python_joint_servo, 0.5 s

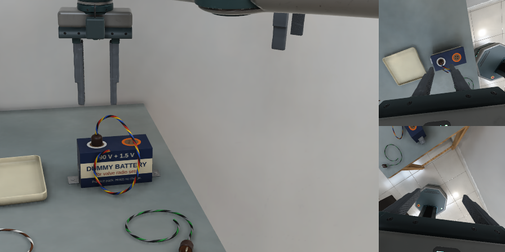R joints 122 29 -118 118 -70 69 -102, 509 -119 288, 0 0 -100, 0 -100 0, 128. L joints 87 5 -88 36 -93 88 -28, 809 98 173, 0 0 -100, -86 -51 0, 48. Torso joints 804. Camera 252 971 541, 36 -85 -38, -91 -40 4
right.servo_j([2.127, 0.510, -2.055, 2.062, -1.215, 1.197, -1.775])
right.gripper.move(0.128)
left.servo_j([1.517, 0.087, -1.543, 0.630, -1.620, 1.540, -0.490])
left.gripper.move(0.048)
torso.move(0.804)

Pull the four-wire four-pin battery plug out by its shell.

left.servo_j([1.437, 0.044, -1.561, 0.521, -1.641, 1.457, -0.552])
